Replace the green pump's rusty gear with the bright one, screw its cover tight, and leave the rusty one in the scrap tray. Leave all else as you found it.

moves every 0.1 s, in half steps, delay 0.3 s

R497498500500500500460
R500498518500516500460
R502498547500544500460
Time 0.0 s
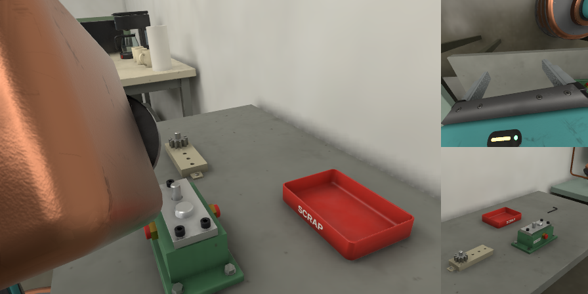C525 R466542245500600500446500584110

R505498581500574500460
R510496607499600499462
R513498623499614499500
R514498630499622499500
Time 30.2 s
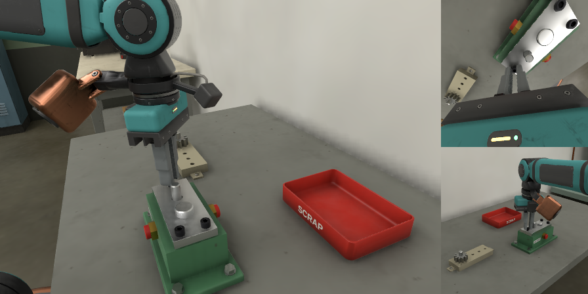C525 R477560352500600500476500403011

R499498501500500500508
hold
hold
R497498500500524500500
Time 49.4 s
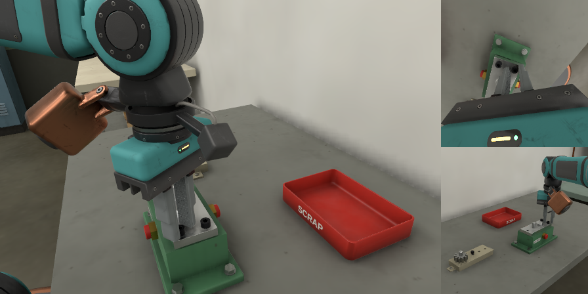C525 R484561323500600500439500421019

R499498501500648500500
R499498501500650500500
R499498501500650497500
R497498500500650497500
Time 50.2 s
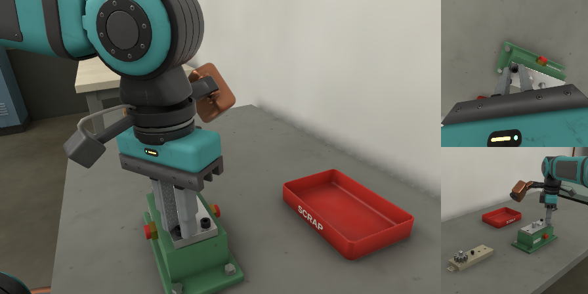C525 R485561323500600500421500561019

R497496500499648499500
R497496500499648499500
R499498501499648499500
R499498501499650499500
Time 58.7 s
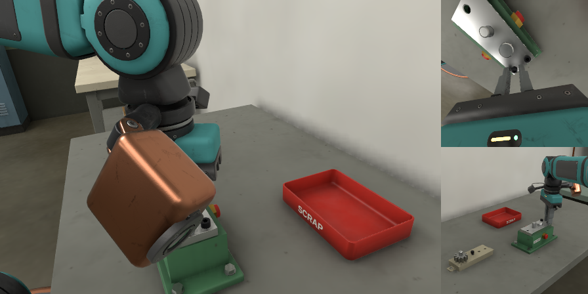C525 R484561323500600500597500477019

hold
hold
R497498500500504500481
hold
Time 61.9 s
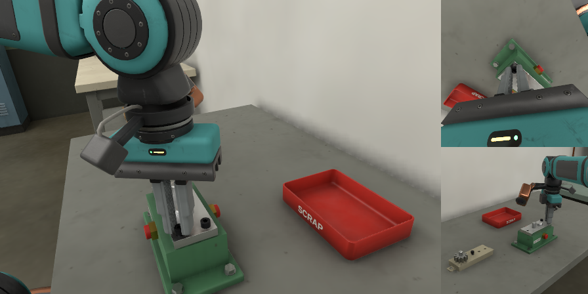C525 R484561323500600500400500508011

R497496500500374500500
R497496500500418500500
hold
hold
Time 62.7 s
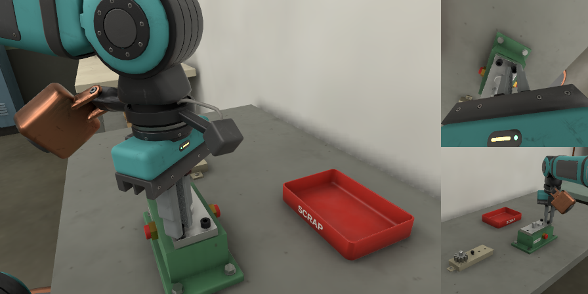C525 R484561323500600501453501412011

R499498501499498499508
hold
R497498500500500500500
R497498500500524500500
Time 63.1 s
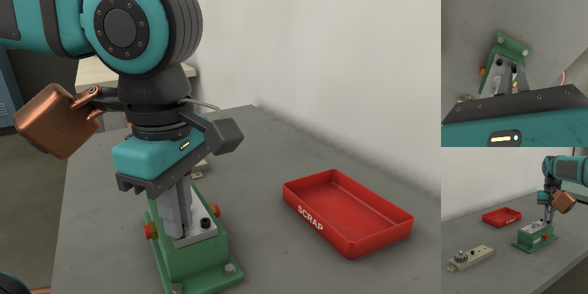C525 R484561323500600500454500411018

R497498500500568500500
R497498500500608500500
R497498500500634500500
R497496500500644500500
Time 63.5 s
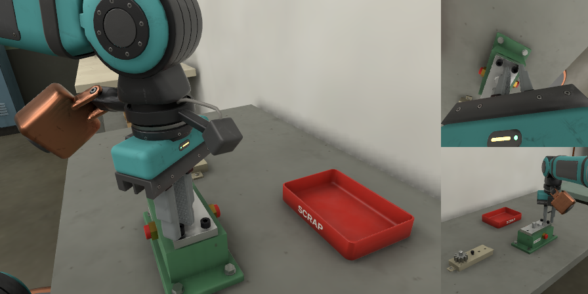C525 R484561323500600500450500414019

R499496501500648500500
R499498501501650499500
R497498500501650499500
R497498500501650499500
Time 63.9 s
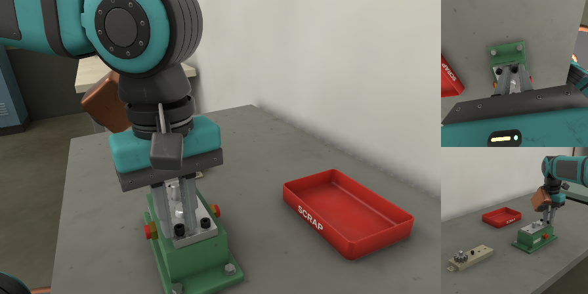C525 R484561323500600500406500466019

R497498500500650500500
R497498500500650500500
R497498500499650499500
R497496500499648499500
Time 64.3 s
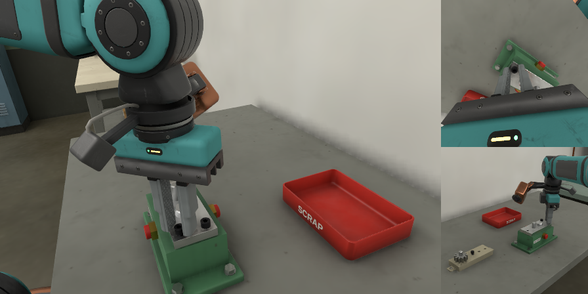C525 R484561323500600500410500544019

R497496500499648499500
R499498501499648499500
R499498501499650499500
R499498501499650499500
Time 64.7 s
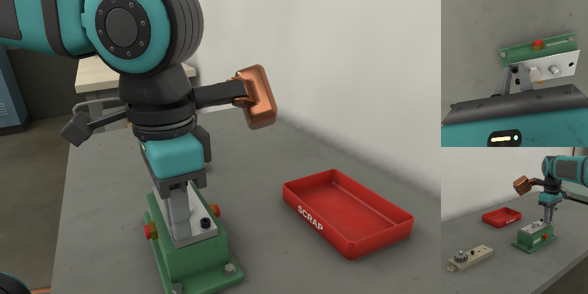C525 R484561323500600500470500595019

R497498500499650499500
R497498500500650500500
R497498500500650500500
R497498500500650500500
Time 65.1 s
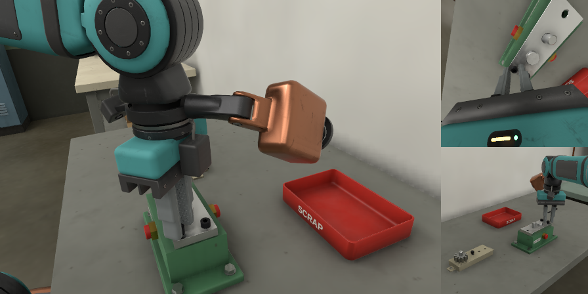C525 R485561323500600500547500588019

R497498500499650501500
R497498500499650501500
R499498501499650501500
R499498501500648500500
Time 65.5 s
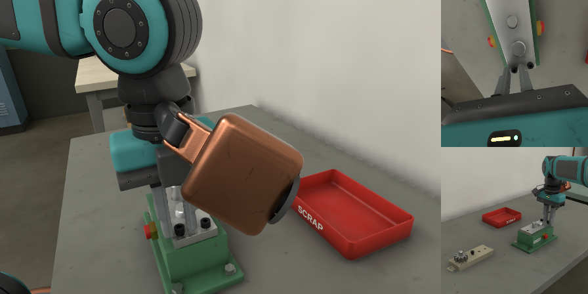C525 R484561323500600500596500527019

R499496501500648500500
R497496500500626500500
R497498500500584500500
R497498500
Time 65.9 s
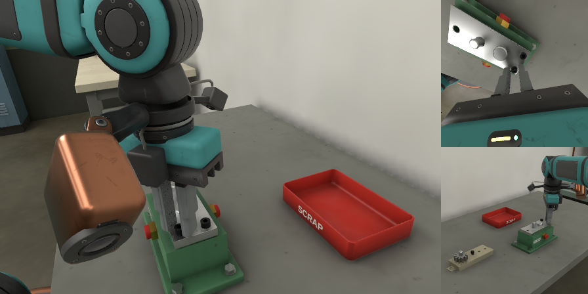C525 R485561323500600500586500449019

hold
R497498500501504501481
hold
hold
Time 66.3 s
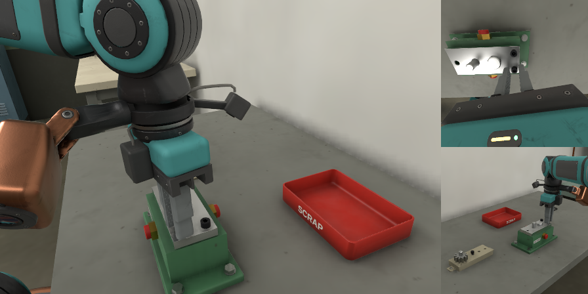C525 R484561323500600500555500416019

hold
R499498501500476500500
R499498501500432500500
R499498501500392500500
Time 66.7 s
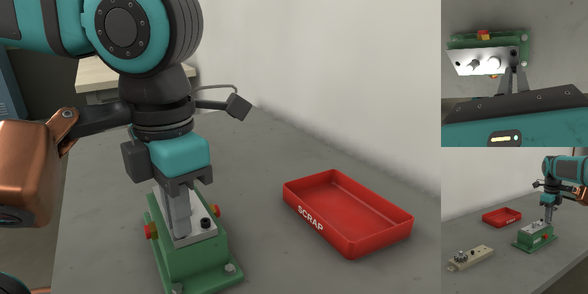C525 R484561323500600500554500416011

R497498500499366499500
R497498500499356499500
R497498500500352497500
R497498500501352499500
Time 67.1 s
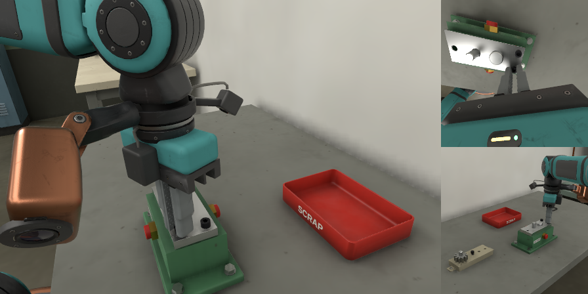C525 R484561323499600500580501440011

R499498501501352499500
R499498501501352499500
R499498501501350499500
R499498501501350499500
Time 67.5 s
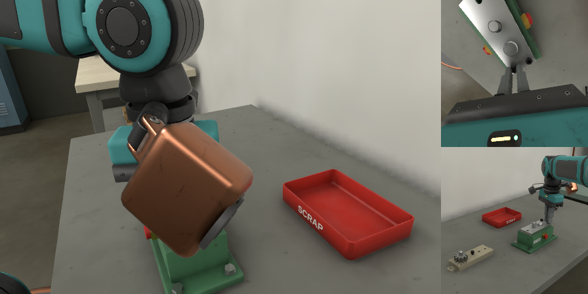C525 R484561323499600500599501515011

R499498501501350499500
R497498500501350499500
R497498500501350499500
R497498500501350499500
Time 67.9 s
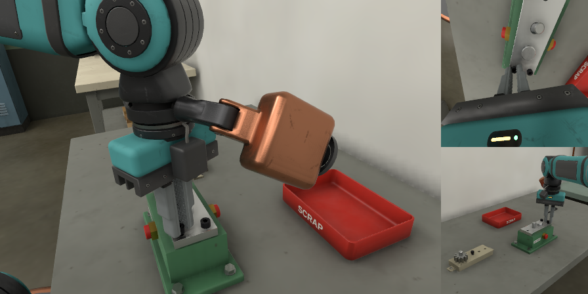C525 R484561323500600499558501581011

R499498501501350501500
R499498501501350501500
R499498501501350501500
R499498501501352501500
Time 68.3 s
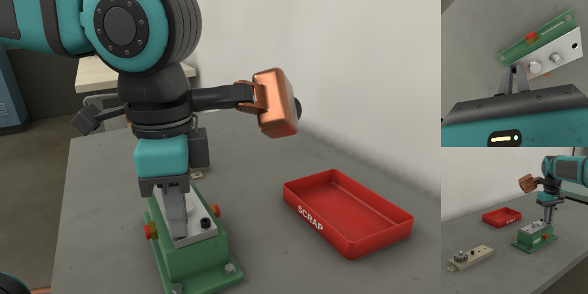C525 R484561323500600499481501598011

R499498501501352501500
R497498500501350501500
R497498500501350501500
R497498500500350500500
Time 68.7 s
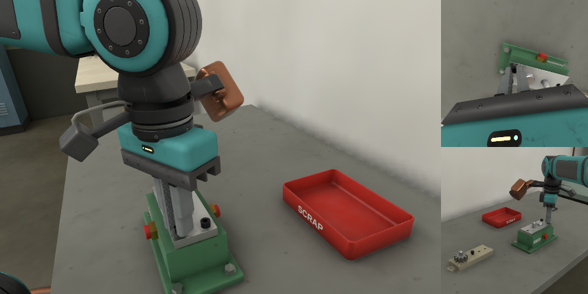C525 R484561323500600500416500555011

R497498500500350500500
R499498501500350500500
R499498501500350500500
R499498501500374500500
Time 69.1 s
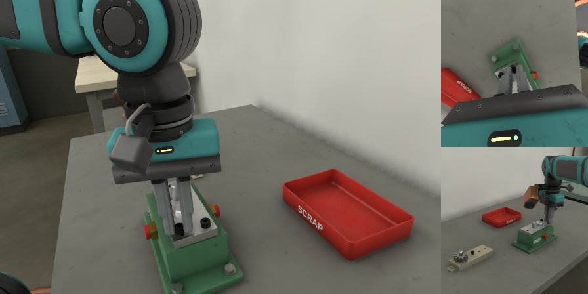C525 R484561323500600500403500477011

R499498501500418500500
hold
hold
hold
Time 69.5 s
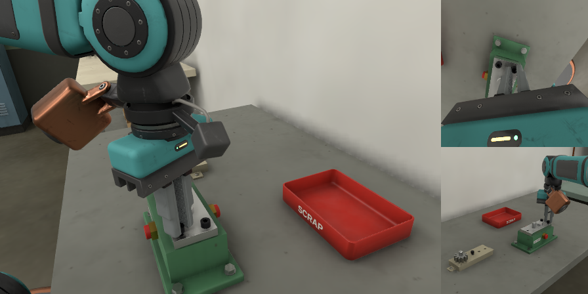C525 R484561323500600500444500417011

hold
R497498500500500500500
hold
hold
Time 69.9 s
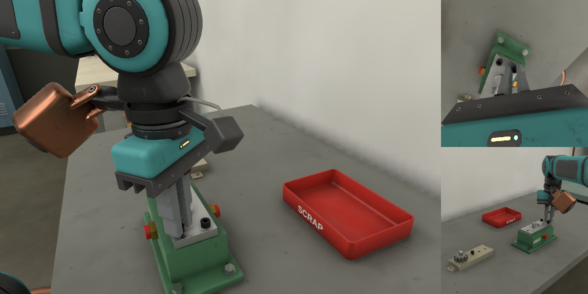C525 R484561323500600500454500411011

R499498501500500500510
R499498501500500500508
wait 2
R497498500500524500500
R497498500500568500500
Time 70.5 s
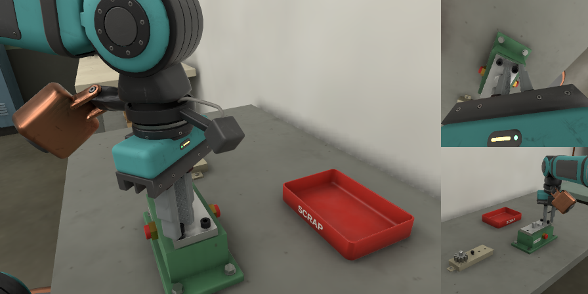C525 R485561323500600500454500411019

R497498500500608500500
R497498500500634500500
R497498500500644500500
R497498500500648500500
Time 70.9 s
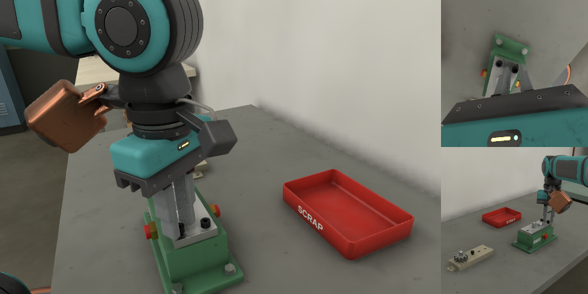C525 R484561323500600500439500421019

R497498500500650500500
R497498500500650500500
R497498500499650499500
R497498500499650499500
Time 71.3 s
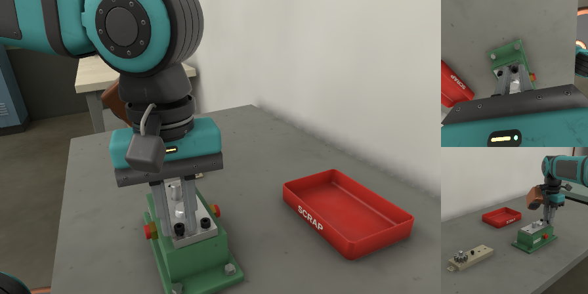C525 R484561323499600500401500485019

R499498501500650497500
R499498501500650497500
R497498500500648497500
R497498500500648500500
